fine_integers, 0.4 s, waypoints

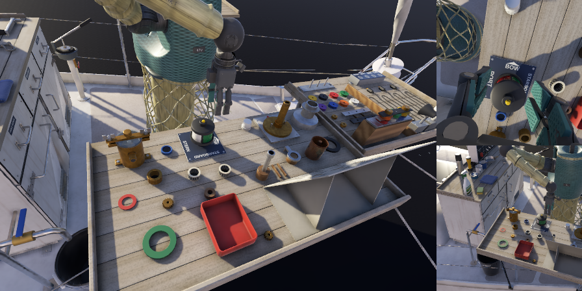R 587 -109 173, 0 0 -100, 98 -17 0, 66. Base. Camera 1131 -471 629, -57 41 -71, 48 87 12
58722,-10897,17320,24064,20190,-25,6598,0,0,0

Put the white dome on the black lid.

58006,41,17192,17204,26317,-22,6599,-10,0,-7
